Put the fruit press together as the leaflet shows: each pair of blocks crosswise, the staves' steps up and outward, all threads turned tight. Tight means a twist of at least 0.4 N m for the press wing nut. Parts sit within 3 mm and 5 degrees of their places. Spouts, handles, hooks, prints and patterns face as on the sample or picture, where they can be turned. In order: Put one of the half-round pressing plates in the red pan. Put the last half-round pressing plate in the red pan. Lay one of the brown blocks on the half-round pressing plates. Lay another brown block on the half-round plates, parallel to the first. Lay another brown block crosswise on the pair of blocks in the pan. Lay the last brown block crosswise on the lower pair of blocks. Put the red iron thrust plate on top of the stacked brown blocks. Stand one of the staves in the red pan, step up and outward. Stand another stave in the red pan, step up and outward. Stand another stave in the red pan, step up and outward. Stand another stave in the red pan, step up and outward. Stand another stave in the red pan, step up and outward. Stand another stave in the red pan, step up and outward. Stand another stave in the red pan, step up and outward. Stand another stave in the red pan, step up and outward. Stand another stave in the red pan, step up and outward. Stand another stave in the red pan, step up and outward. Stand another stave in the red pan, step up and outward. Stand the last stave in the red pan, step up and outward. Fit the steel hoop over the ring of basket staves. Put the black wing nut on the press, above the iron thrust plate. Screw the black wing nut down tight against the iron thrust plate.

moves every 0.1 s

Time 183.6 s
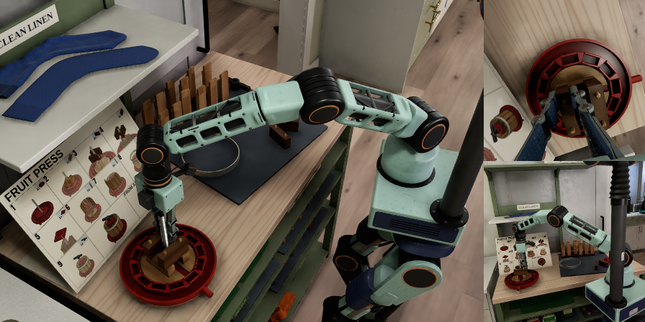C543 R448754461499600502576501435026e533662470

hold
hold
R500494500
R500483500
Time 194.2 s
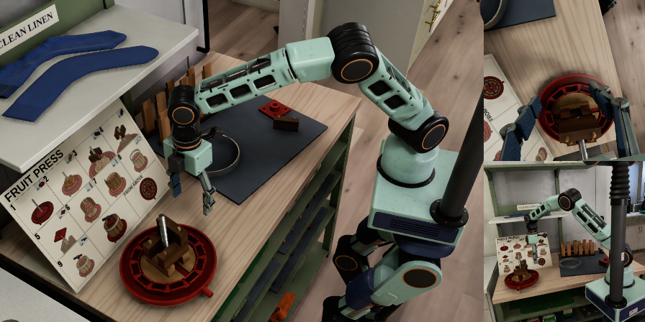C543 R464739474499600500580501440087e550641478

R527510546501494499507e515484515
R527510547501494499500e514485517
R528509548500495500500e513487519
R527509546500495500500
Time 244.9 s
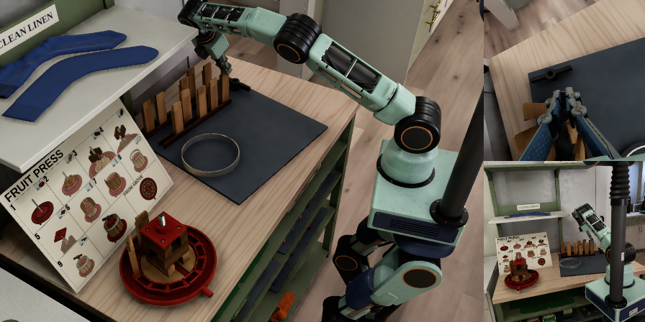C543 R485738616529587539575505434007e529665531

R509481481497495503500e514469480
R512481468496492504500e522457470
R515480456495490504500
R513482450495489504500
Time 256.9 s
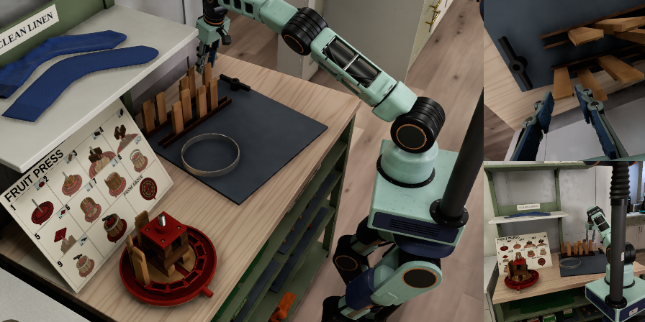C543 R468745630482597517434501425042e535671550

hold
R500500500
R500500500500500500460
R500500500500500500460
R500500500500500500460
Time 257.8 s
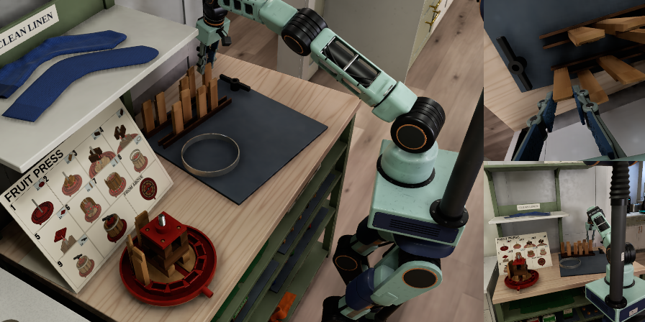C543 R468745631482597517434501425031e535672550

R500490500
R501481499
R508480494501501499500
R516484487501503498500e501474475
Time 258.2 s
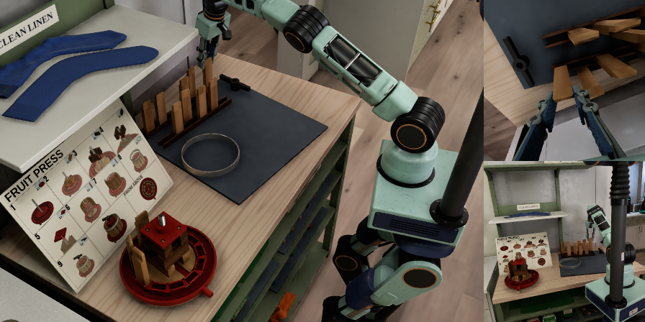C543 R469739630483597518433502425031e536668548

R525486474501507497500
R531487463502509497500
R530490456502510497500
R525494452501511496500
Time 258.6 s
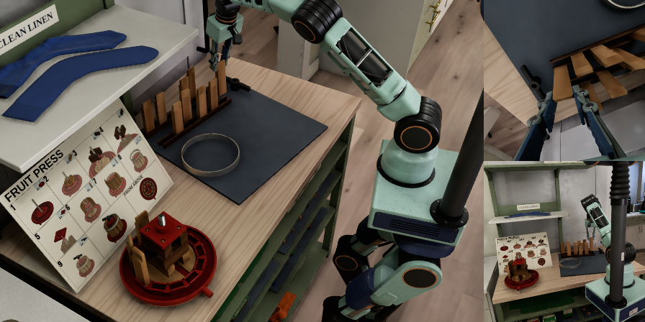C543 R480734617486597522426505433031e540650529

R517497448501512496500
R510498446501512498500
R504499445501511499500
R499500445500511499500e506493459
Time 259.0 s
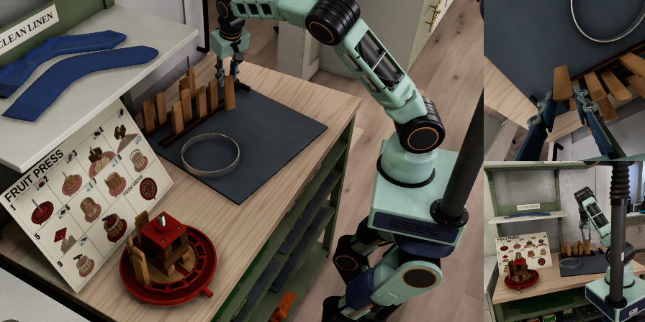C543 R486733591493596525415507448031e545640509

R495500445500511499500
R492500445500511499500
R490500446500510500500
R489501446500510500500
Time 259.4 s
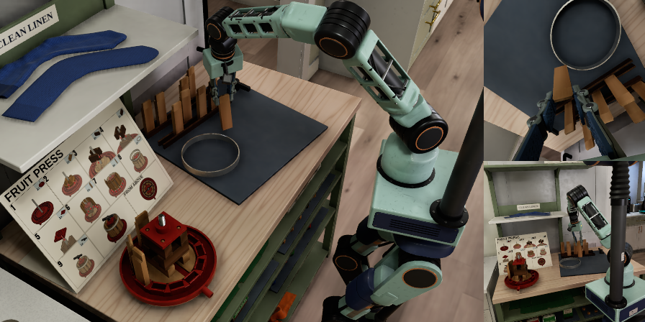C543 R482733567497596527407507463031e547639493

R487500448500510501500
R486500448500509501500
R486500447500509501500e501509471
R486501447500509501500e499511471
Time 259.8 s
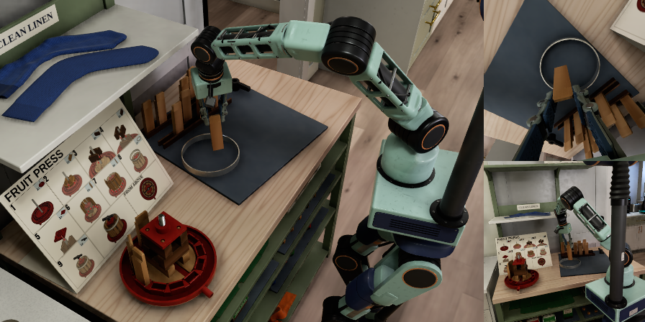C543 R477733547499596527403506475031e548642480

R486501447499509501500e499511475
R485500448499509501500
R485501449499509501500
R485502448499509502500
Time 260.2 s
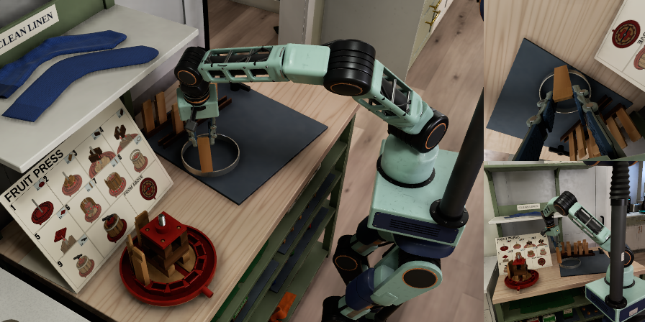C543 R470733524501596527401504489031e547647469

R485502447500509502500
R485501447500509501500
R484502447499509501500
R484502448499509502500
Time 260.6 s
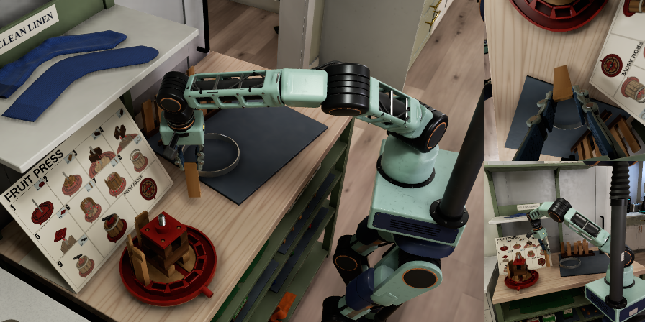C543 R462734497503596527400502505031e545654462

R484503448499508502500e491522486
R485503450499508502500e488524489
R487504457499507501500e488521494
R490503469499505501500e490516498
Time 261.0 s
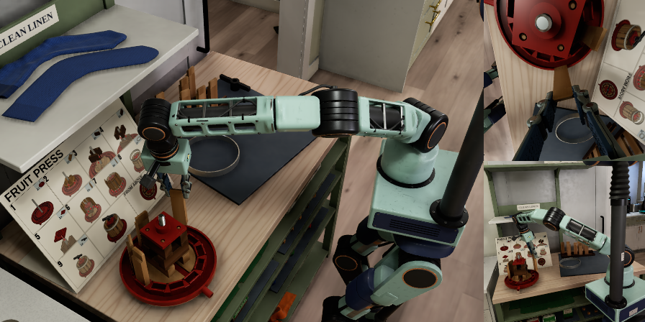C543 R455735478504597526401500516031e540664457

R494501484499503501500e494508500
Re498502501
R500500501499500500500
hold
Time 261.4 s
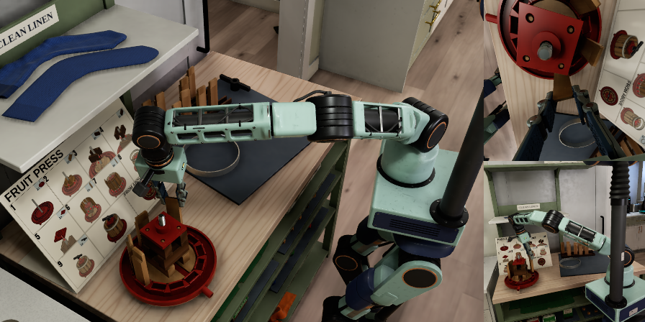C543 R453735472504597525402499520031e538667457

hold
hold
R500501500
R500503500
R500504499
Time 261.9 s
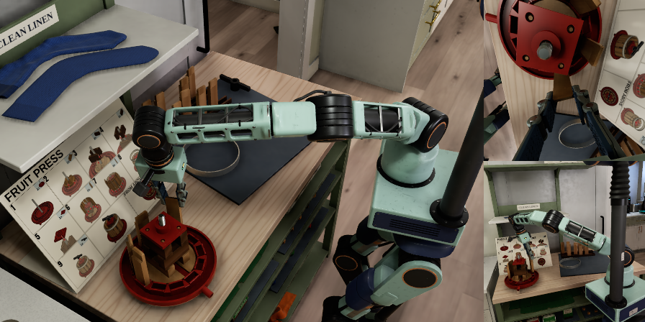C543 R453736472504597524402499519031e538667457

R500505499
R500505500
R500505500
R500504500
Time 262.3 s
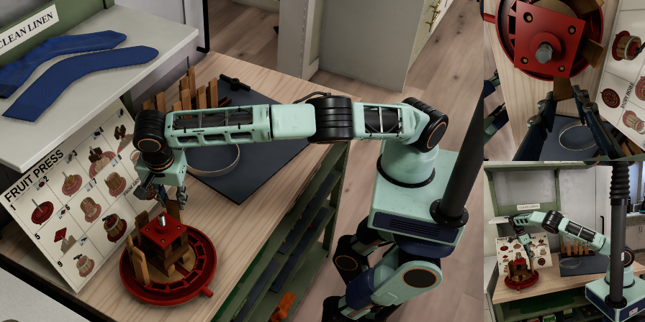C543 R453738472504597524402499519031e538667457

R500505500
R500505500
R500505500
R500505500
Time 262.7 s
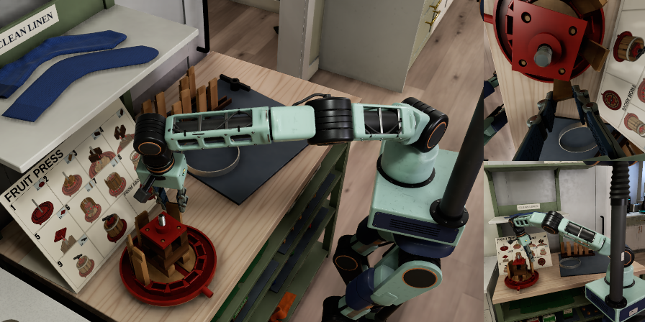C543 R453740471504597525402499519031e538668456

R500505500
R500504500
R500505500
R501504500
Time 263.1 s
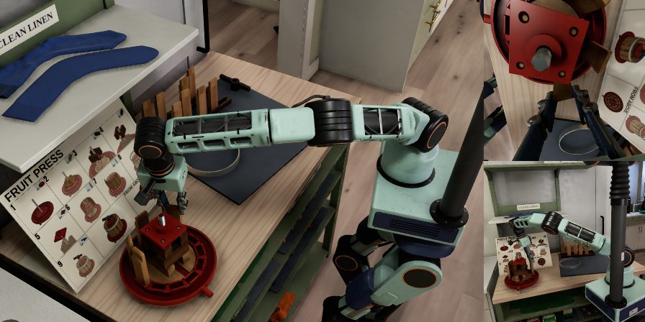C543 R453742471504597524402499519031e538669456

hold
hold
R500502500500500500510
R500502500500500500508
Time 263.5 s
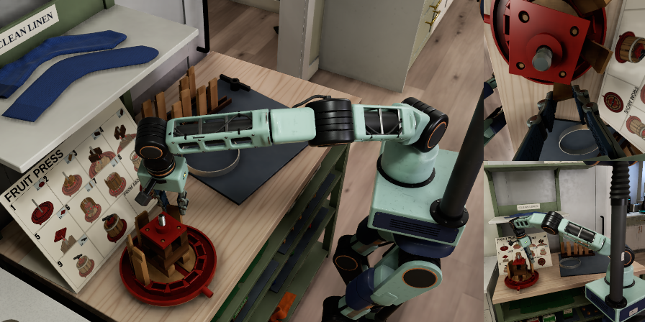C543 R453742472504597524402499519032e538668455

hold
hold
R500498500
R499489498
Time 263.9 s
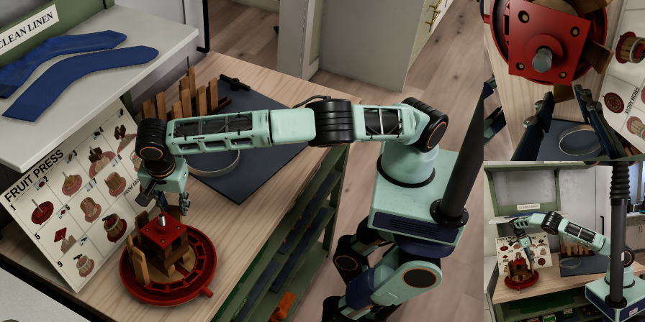C543 R453743471504597524402499519039e538668455

R499480496
R500480498499500500500
R501485504498501501500
R505493517497502503500
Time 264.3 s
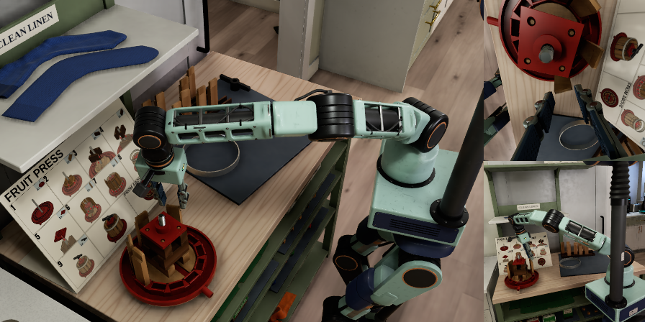C543 R453735471503597523402498520039e539665457

R509498529496503506500e519476499
R512501540494504508500
R512503546493505508500
R512504549493505508500
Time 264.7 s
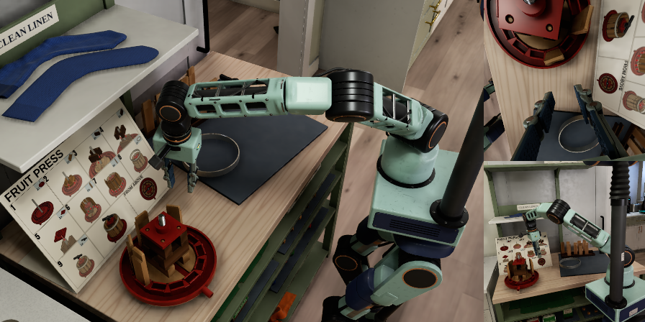C543 R457735485495599516404491525039e547653460

R511504550493505507500
R510503548493505507500
R509503549493506507481e504483524
R509502549493506506500
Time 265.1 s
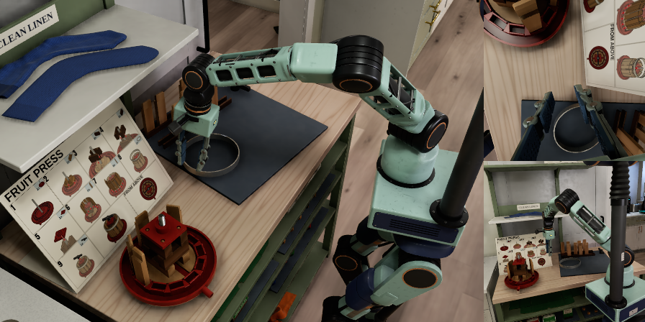C543 R463737509483598504408483536039e551643471

R507502550493506506500
R505502550492506506500
R504501551492507505500
R502501551492507505500
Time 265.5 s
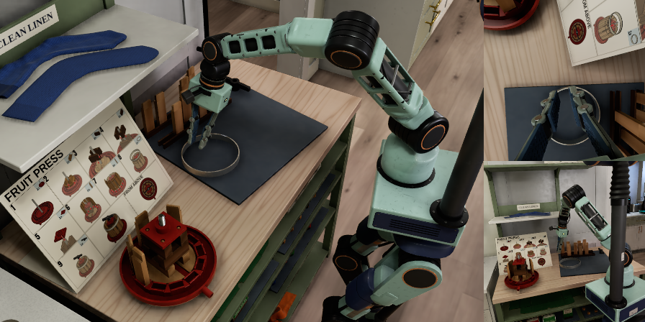C543 R466738532474597495414480547020e549639486

R500500550492507505500
R498500551491507504500e483509535
R496500550491507503500
R494499551491508502500
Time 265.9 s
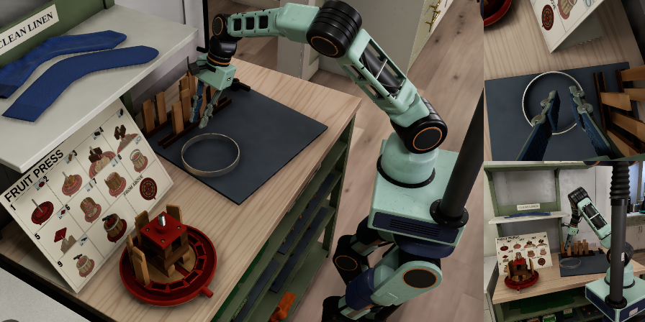C543 R466738554468593485421482558020e542642502

R492498550491508502500
R489498550491508501500
R487498549491508500500
R485497549491509500500
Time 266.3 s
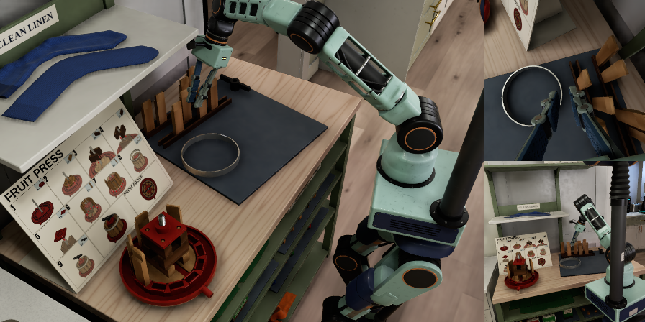C543 R462737576465590476428490569020e535653522

R484497547492509500500
R485498540494507500500
R488499530495505500500
R493499516
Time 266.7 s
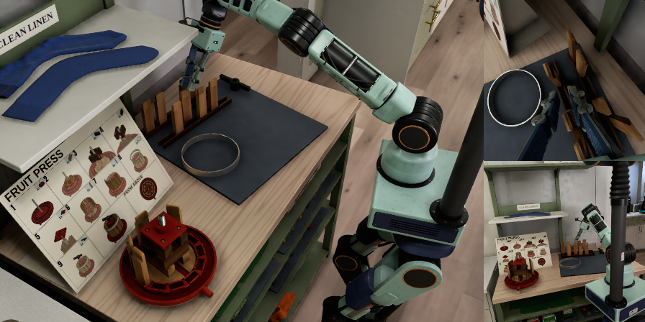C543 R456737594463588470436499577020e533668543

hold
R499499499
hold
R499501500
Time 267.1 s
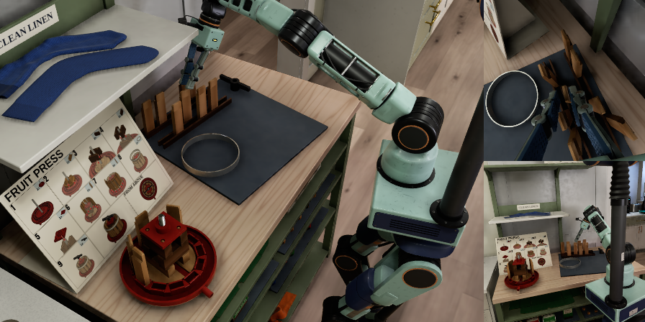C543 R456736595463588470436499577020e533669544

R496507497500501500500
R494513494
R493516494
R494514495e493507494
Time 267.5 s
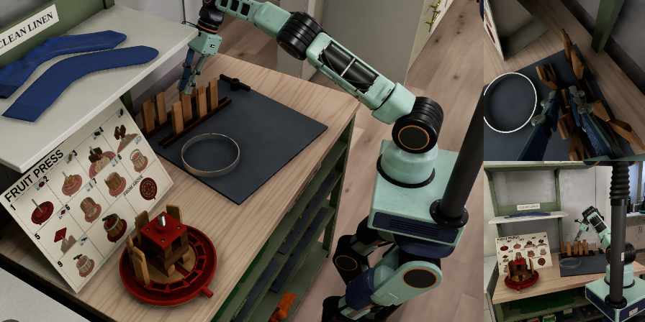C543 R454740593462588471437499578020e531671543

R496508498501501500500e495504495
R498503499e498500498
R501500500
R501500500500500500480
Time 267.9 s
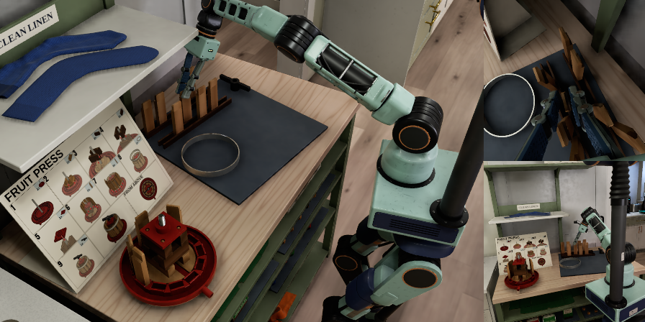C543 R452743593462588472438498578020e530672542

hold
hold
hold
hold
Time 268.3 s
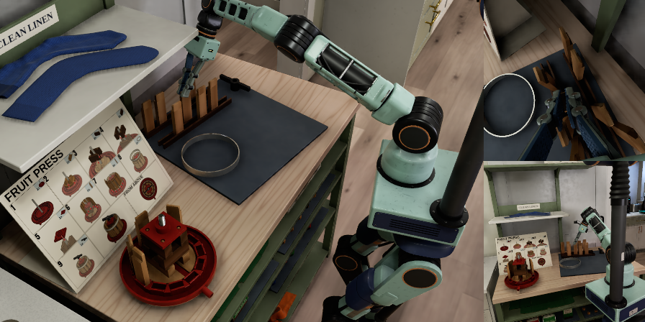C543 R452743593462588472438498578007e530672542

hold
R500498500
R500490500
R501482499
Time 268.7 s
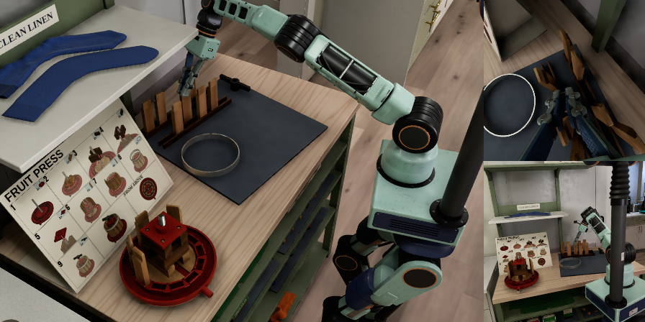C543 R452742592462588471438499578007e530671542

R504481495
R509485487500500501500
R515491473500501503500
R520495459500503505500
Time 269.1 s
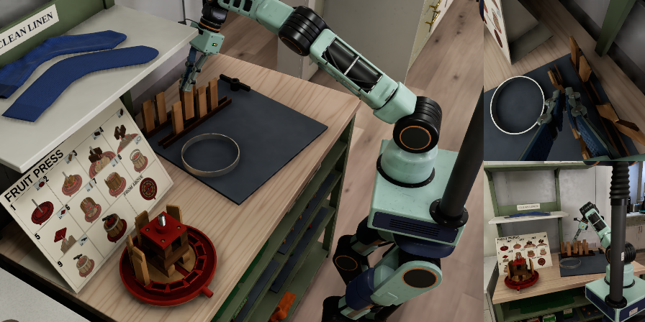C543 R456735587459587472439497579007e533661534

R519498451500504505500e517457450
R515501448500504505500e519465454
R508503448500504504500
R503503446499504503500
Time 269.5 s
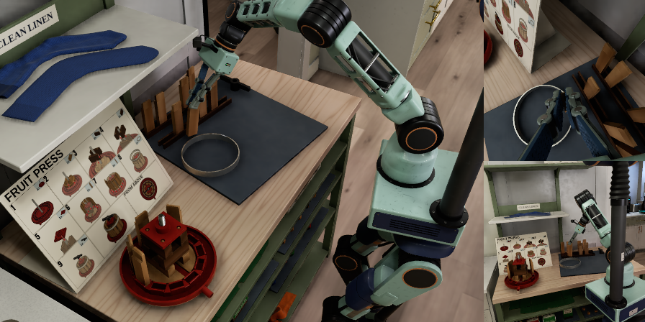C543 R462735564449583476445490583007e542643513

R499501447499505503500
R495500448499505502500
R493498447498505501500e517487472
R491498447498505501500
